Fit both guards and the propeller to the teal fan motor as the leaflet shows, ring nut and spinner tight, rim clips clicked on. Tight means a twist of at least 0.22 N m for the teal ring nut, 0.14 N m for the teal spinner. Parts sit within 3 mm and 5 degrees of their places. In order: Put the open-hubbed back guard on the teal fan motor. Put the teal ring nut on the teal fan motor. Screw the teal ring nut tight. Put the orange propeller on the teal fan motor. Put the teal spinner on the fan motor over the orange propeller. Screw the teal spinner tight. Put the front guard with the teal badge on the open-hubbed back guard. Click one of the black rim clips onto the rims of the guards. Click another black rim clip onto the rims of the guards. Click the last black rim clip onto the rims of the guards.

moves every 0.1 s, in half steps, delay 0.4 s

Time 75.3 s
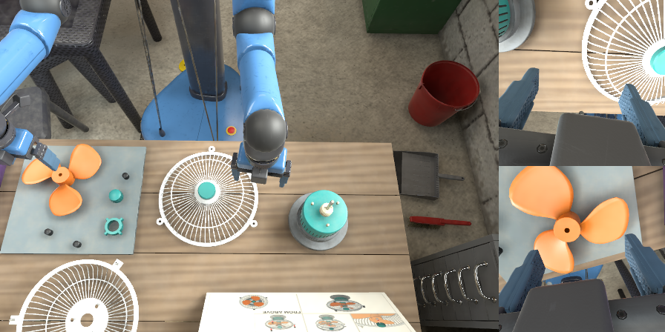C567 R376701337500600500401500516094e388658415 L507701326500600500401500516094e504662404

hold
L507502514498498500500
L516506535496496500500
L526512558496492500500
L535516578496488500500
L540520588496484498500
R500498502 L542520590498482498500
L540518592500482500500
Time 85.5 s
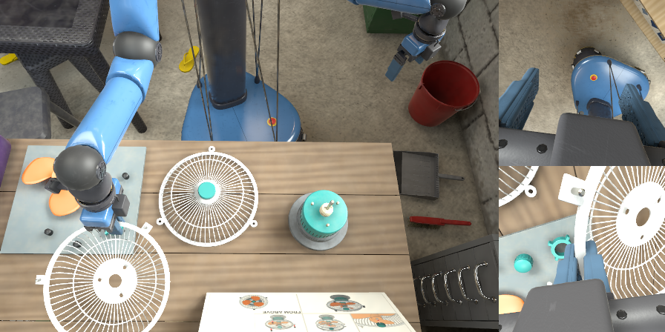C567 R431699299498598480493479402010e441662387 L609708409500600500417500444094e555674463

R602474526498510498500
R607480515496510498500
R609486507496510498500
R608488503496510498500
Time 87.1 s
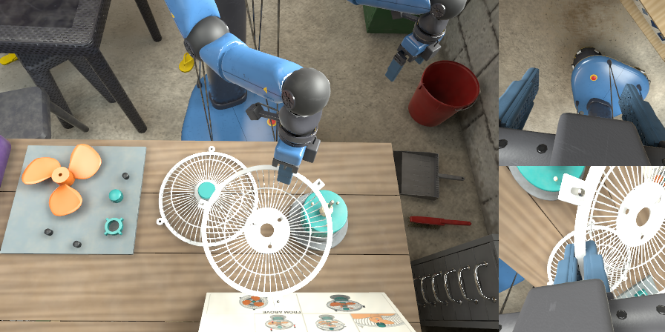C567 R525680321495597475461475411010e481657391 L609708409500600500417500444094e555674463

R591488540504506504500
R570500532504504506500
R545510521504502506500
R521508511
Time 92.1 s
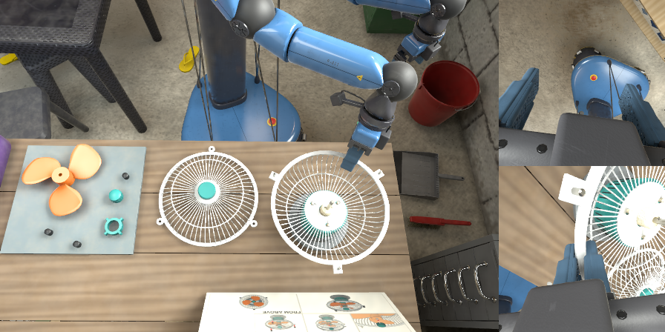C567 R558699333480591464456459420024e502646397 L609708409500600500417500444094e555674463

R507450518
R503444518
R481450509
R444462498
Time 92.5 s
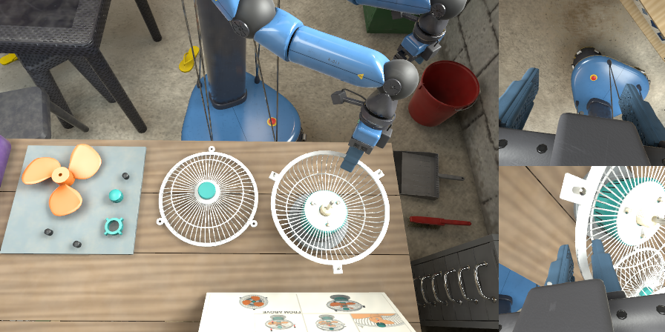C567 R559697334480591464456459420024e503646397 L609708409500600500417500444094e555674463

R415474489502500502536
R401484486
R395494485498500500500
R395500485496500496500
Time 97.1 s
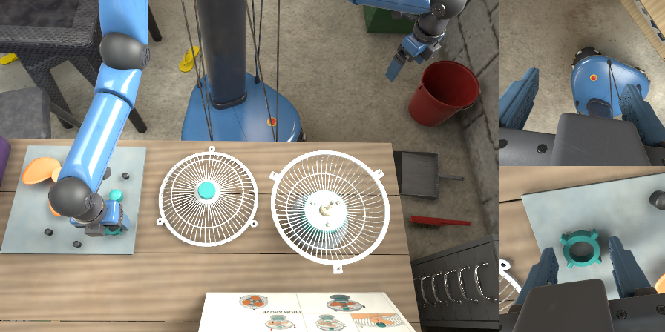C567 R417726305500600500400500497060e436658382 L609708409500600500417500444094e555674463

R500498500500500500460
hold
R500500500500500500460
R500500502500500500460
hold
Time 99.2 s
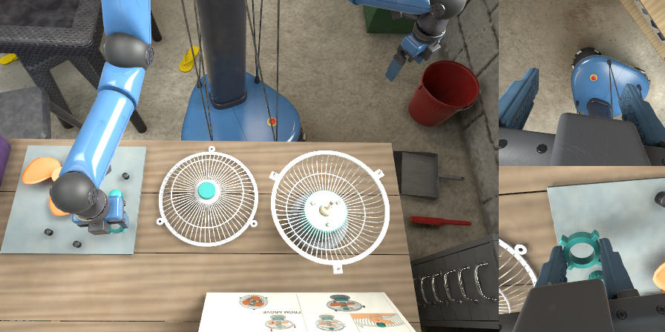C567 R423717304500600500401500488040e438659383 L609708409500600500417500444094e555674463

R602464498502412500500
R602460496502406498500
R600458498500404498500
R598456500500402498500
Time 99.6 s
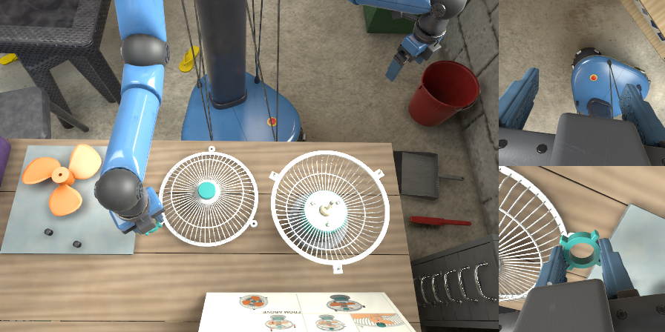C567 R446711303499600499420499441040e447660383 L609708409500600500417500444094e555674463

R596456500500402500500
R594454502500402500500
R594454502500402500500
R596454504500402500500
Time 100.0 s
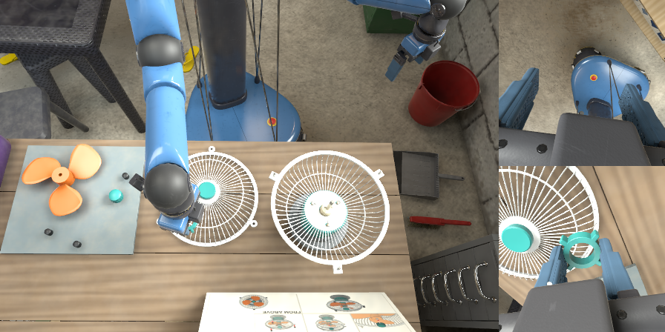C567 R472701302500600500488500401040e458656379 L609708409500600500417500444094e555674463

R599456506500402498500
R601460510502406498500
R605466509500410500500
R607474511500416500500
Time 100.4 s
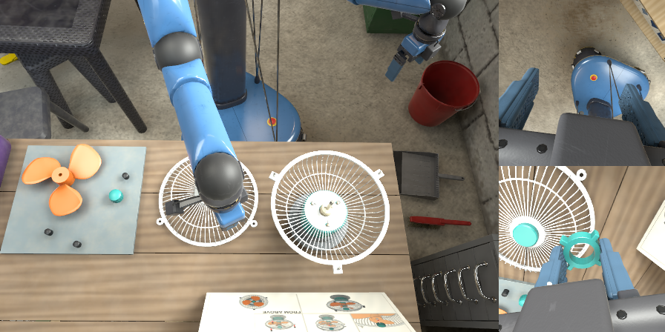C567 R493691302500600500560500420040e469651375 L609708409500600500417500444094e555674463

R607482515500422498500
R605490515500430498500
R599498516500440498500
R581504515500456498500
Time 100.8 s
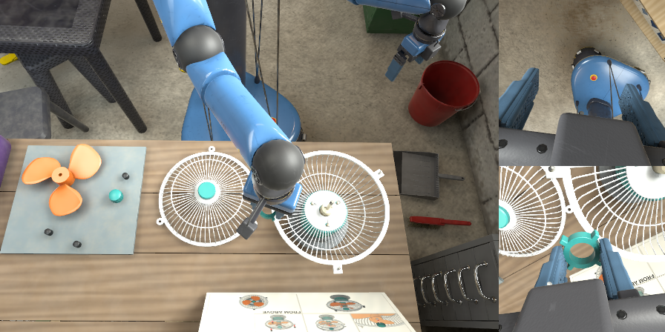C567 R516683304500600500598500480040e481642372 L609708409500600500417500444094e555674463

R557508512498474500500
R528506506498488500500
R508502501500496498500
hold
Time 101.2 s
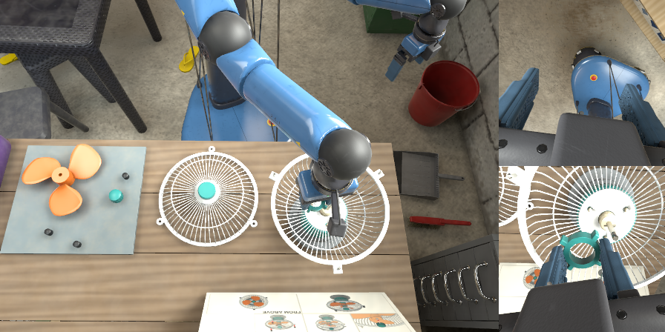C567 R537681307500600501597500526040e491634371 L609708409500600500417500444094e555674463

hold
R498498500
R500502500
R500522498
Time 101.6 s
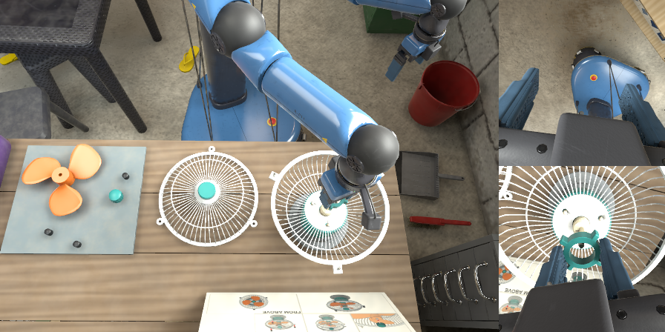C567 R545683309500600500592500538040e495630371 L609708409500600500417500444094e555674463

R500542498
R498550498
R500550500
R500540500
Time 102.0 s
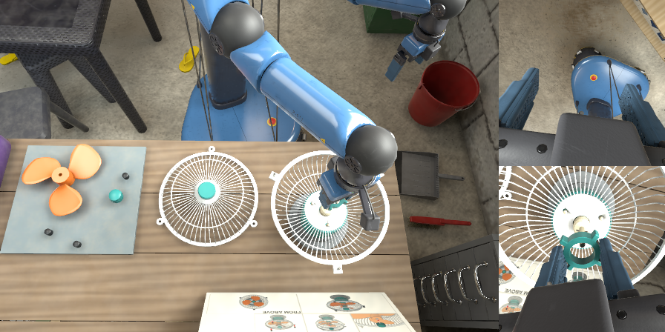C567 R545683308500600500593500538040e495630371 L609708409500600500417500444094e555674463

R500526500
R500518500
R500518502
R500518502
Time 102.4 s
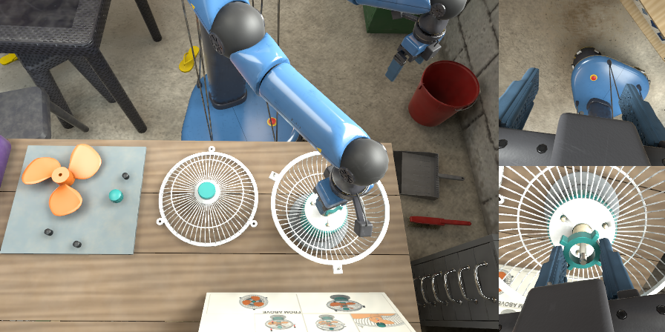C567 R545693308500600501593500538040e495630371 L609708409500600500417500444094e555674463

R500516500
R498512502
hold
hold
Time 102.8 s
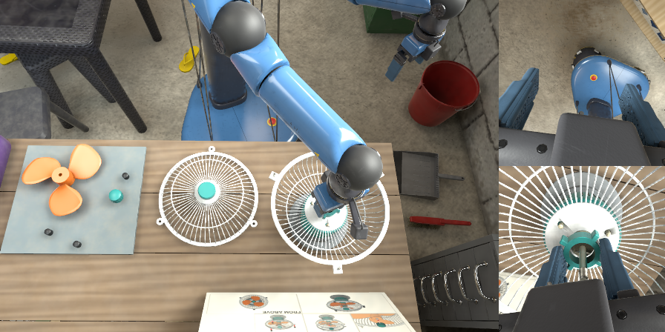C567 R545699308500600500593500538040e496629370 L609708409500600500417500444094e555674463

R498504502500550502500
R498502502500600500500
R498500502500616500500
R500500502502616500500
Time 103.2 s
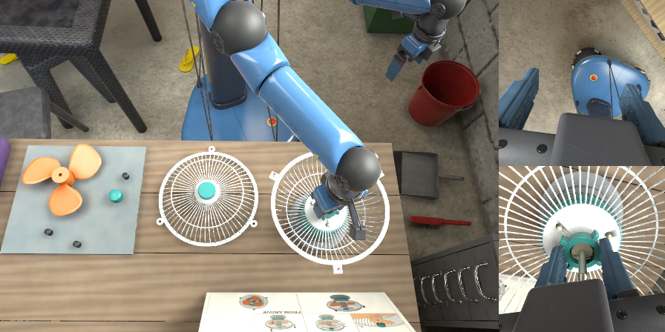C567 R545700308500600500593500538040e496628370 L609708409500600500417500444094e555674463

R500500502502616500500
R500500502500616500500
R500500502500616500500
R500500500502616500500
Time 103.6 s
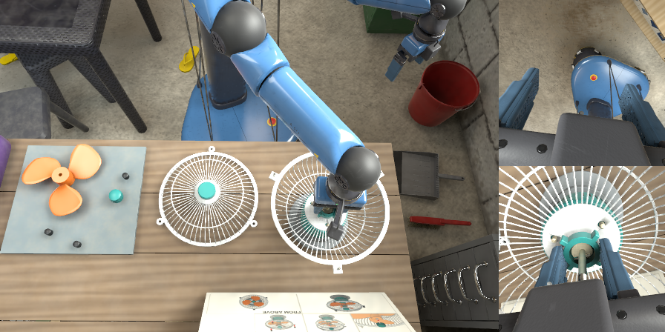C567 R545700308500600499598500479040e496629370 L609708409500600500417500444094e555674463

R500500500500616500500
R500500500500616500500
R502500500500616500500
R502500498500616500500
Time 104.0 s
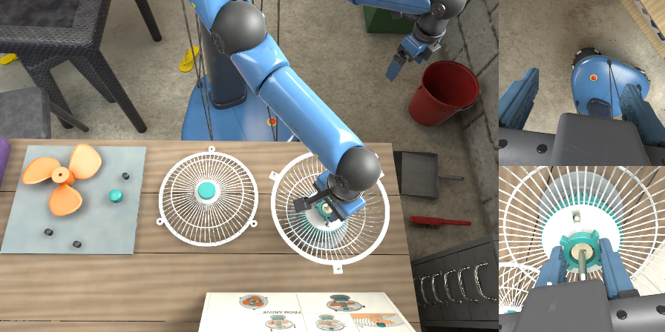C567 R545701308500600500534500406040e496628370 L609708409500600500417500444094e555674463

R500500498500616498500
R500500498500616500500
R500500498500616500500
R500500498498616500500
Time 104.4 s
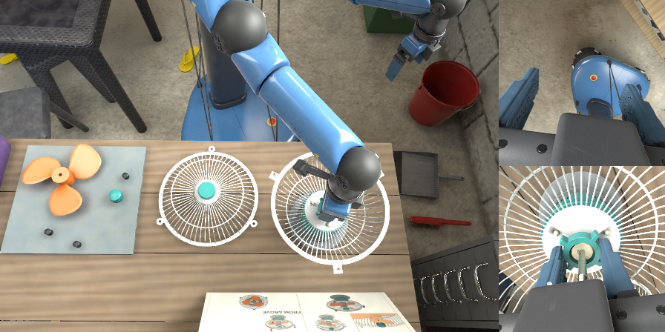C567 R545701308500600500458500409040e496628370 L609708409500600500417500444094e555674463

R500500498498616500500
R498500498498616500500
R498500498498616500500
R498500498500616500500
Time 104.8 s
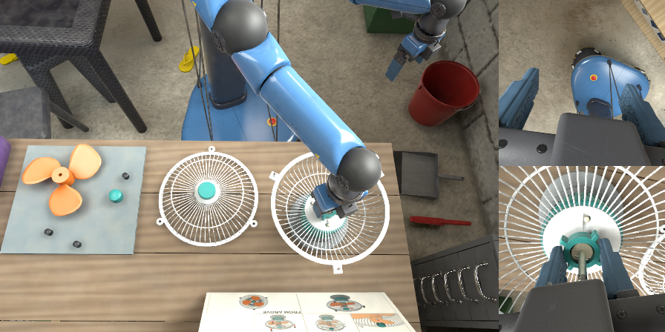C567 R545701308500600500401500487040e496628370 L609708409500600500417500444094e555674463

R498500498500616500500
R498500498498608500500
R496500498500566500500
R496500500500522500500
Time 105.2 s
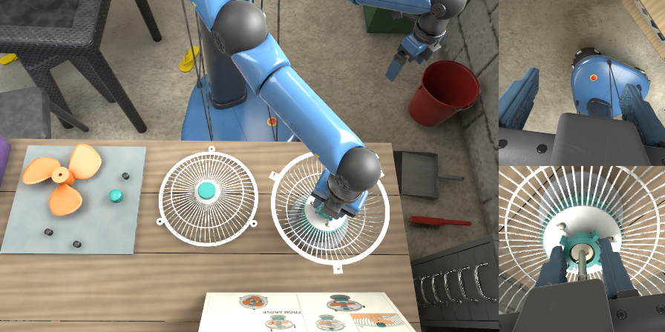C567 R545701308500600500428500569040e496628370 L609708409500600500417500444094e555674463

hold
hold
R496500500500500502523
hold
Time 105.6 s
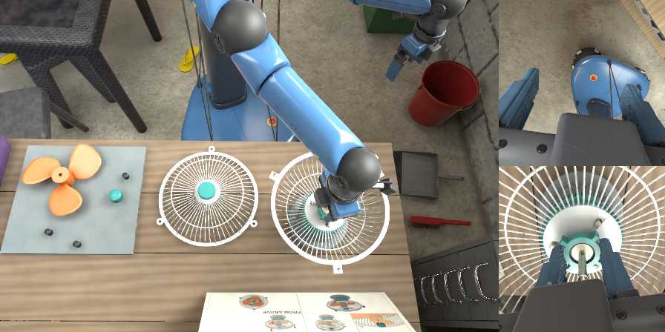C567 R545701308501600500481500598040e496628370 L609708409500600500417500444094e555674463

hold
hold
hold
hold
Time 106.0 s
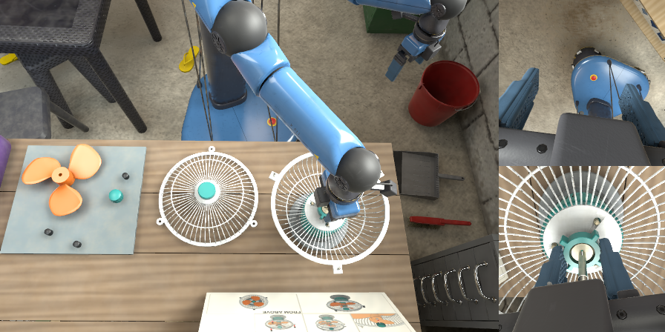C567 R545701308500600500483500599040e496628370 L609708409500600500417500444094e555674463

R500500500500490500500
R502498500500452500500
R500498500500410500500
R500498502500392500500
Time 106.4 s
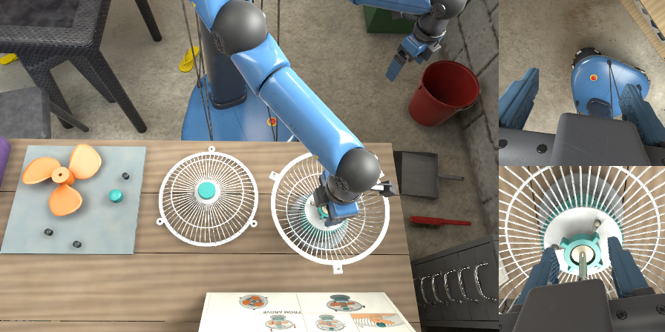C567 R544701308500600500483500599063e496628370 L609708409500600500417500444094e555674463

R500500502500390500500
R500500500500390498500
R498500500500390498500
R498500500500388500500
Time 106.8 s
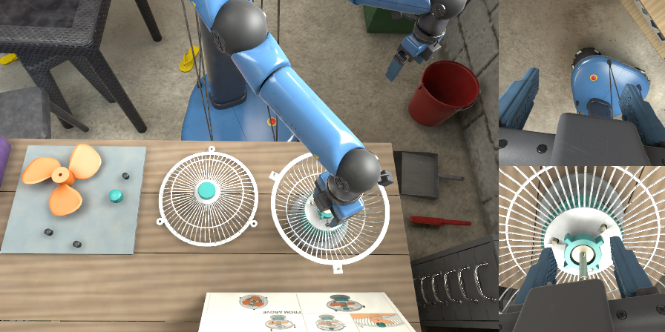C567 R545701308500600500449500586063e496627369 L609708409500600500417500444094e555674463

R500500500500388500500
R500498502500390500500
R500498502500390500500
R500500500500390500500
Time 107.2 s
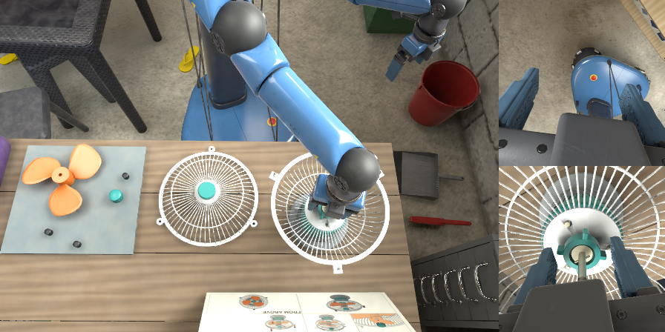C567 R545701308500600500402500518063e496629370 L609708409500600500417500444094e555674463

R500498500500390500500
R500498500498388500500
R500500500498390500500
R498500502500390500500
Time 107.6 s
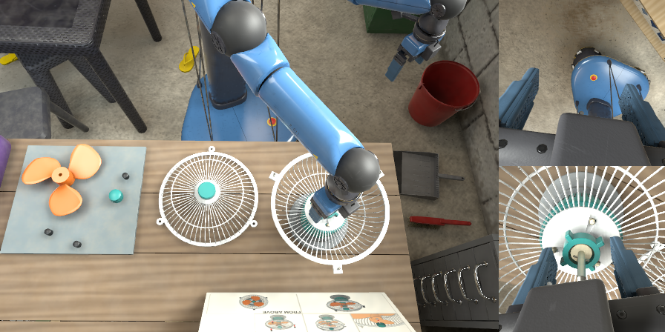C567 R545701308500600500429500429063e496628370 L609708409500600500417500444094e555674463

R500498502500388500500
R500500500500388500500
R500500500500390500500
R500498500500390500500
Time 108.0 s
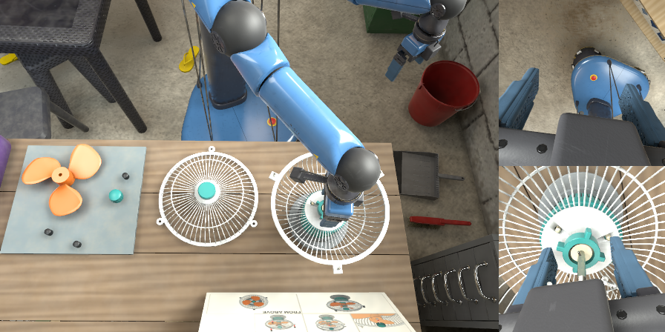C567 R545701308500600500496500400063e496629370 L609708409500600500417500444094e555674463

R500500500500388500500
R500500500500390500500
R498498500500398500460
R500498500500436500460
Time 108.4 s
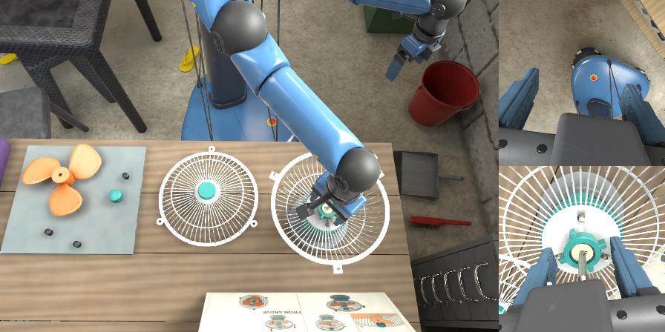C567 R545701308500600500580500440063e496628370 L609708409500600500417500444094e555674463

R500500502500478500460
hold
R500498500500500500460
R500498500500500500460
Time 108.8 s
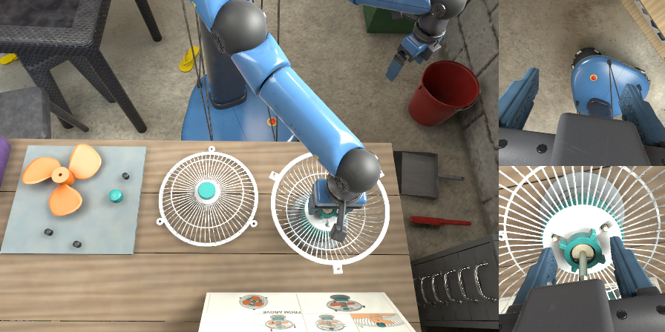C567 R545701308500600500600500508063e496628370 L609708409500600500417500444094e555674463

R498498500500502500490
R498498500500502500490
R498498500500508500490
R498498500498546500500
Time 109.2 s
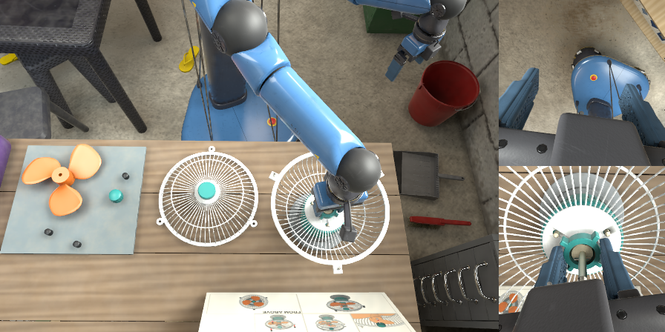C567 R545701308500600500598500518040e496628370 L609708409500600500417500444094e555674463

R498500500498590500500
R498500500500608500500
R498500500500610500500
R498500500500610500500
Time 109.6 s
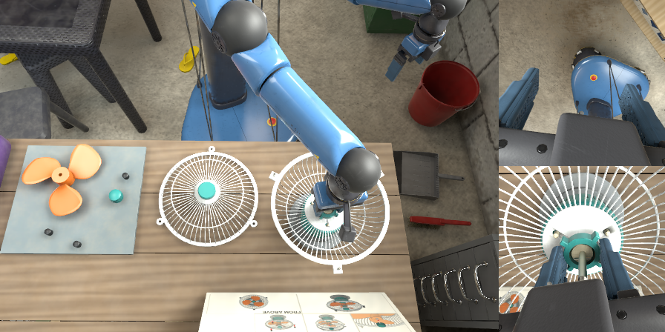C567 R545701308500600500599500515040e496628370 L609708409500600500417500444094e555674463

R498500500500612500500
R498500500500612500500
R498500500500610500500
R498500500500610500500
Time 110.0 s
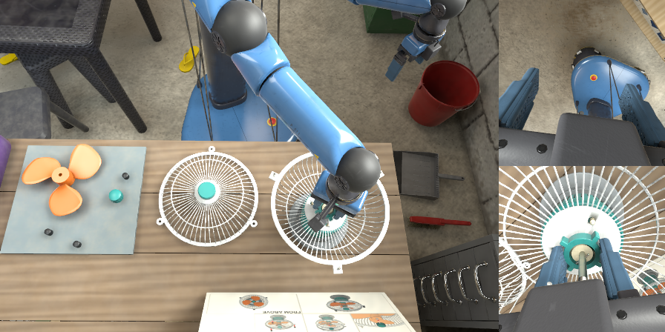C567 R545701308500600500576500434040e496628370 L609708409500600500417500444094e555674463

R498500500500610500500
R498500500500610500500
R498500500500612500500
R498500500500612500500
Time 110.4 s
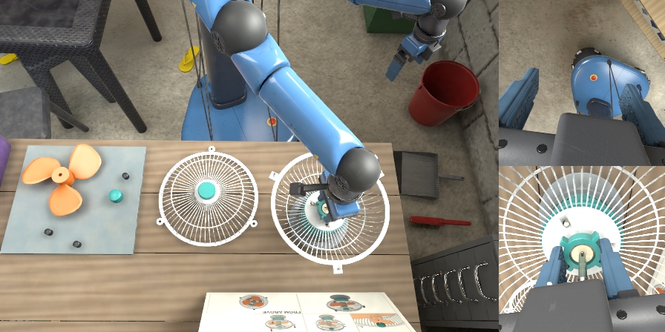C567 R545701308500600500510500401040e496628370 L609708409500600500417500444094e555674463

R498500500500610500500
R498500500500610500500
R498500500500610500500
R498500500500612500500
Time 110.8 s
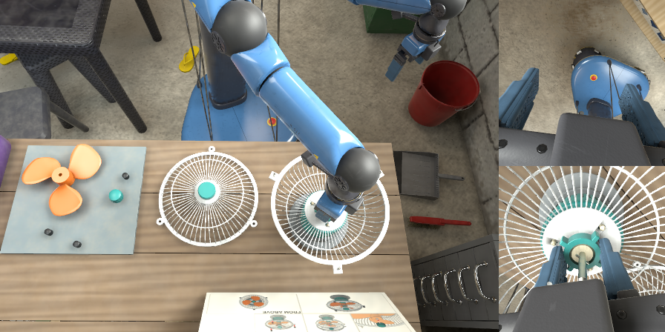C567 R545701308500600500431500427040e496628370 L609708409500600500417500444094e555674463

R498500500500612500500
R498500500500610500500
R498500500500610500500
R498500500500612500500
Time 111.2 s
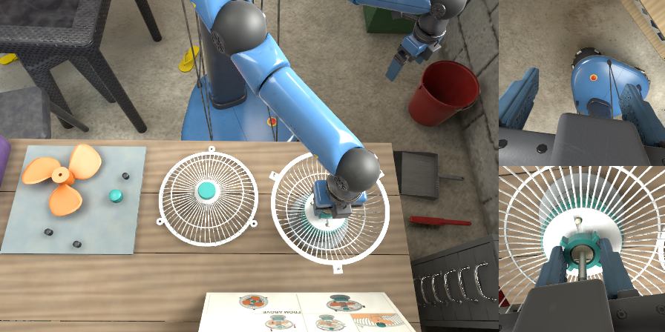C567 R545702308500600500400500504040e496628370 L609708409500600500417500444094e555674463

R498500500500604500500
R498498500500564500500
hold
hold
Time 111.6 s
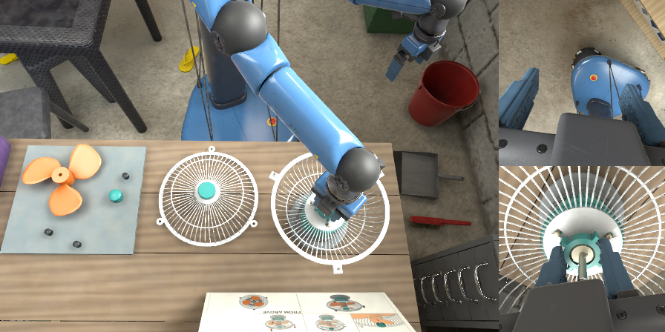C567 R545702308500600500437500578040e496628370 L609708409500600500417500444094e555674463

R498498500500500500500
hold
R498498500500500500523
hold
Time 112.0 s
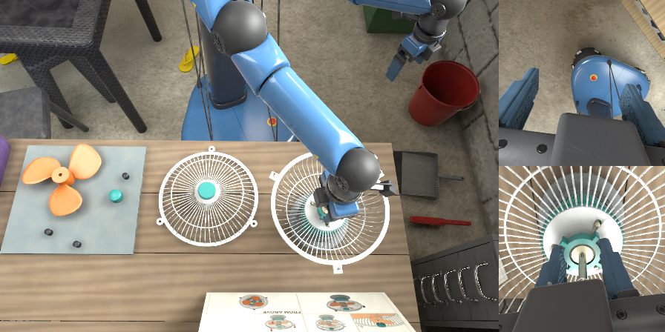C567 R545702308500600500483500598040e496628370 L609708409500600500417500444094e555674463

hold
hold
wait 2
R500500500500490500500
R502500500500452500500
